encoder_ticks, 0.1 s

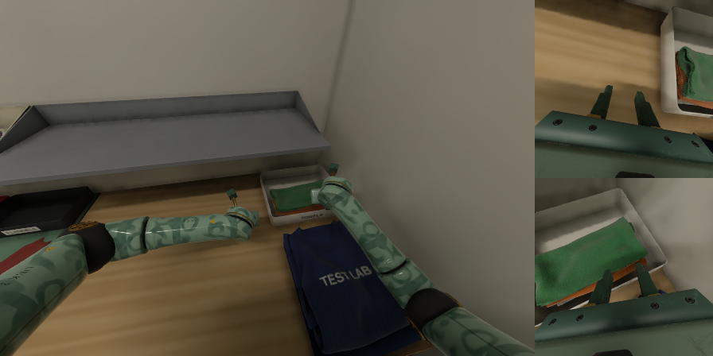R joints 36 16 -30 94 29 -99 -120, 607 -217 127, 65 -19 -73, -8 -98 19, 40. L joints 66 23 -91 96 46 -93 -60, 548 90 78, 66 8 -74, 13 -99 1, 40. Torso joints 364. Base. Head 0 40. Camera 142 0 610, 76 0 -64, 0 -100 0
2459,2235,1702,3121,2378,924,677,40,2797,2313,1011,3141,2574,986,1360,40,364,0,0,2048,2048,2504

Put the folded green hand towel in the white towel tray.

2449,2233,1710,3148,2393,896,683,80,2797,2323,1016,3173,2590,953,1374,80,364,0,0,2048,2047,2504
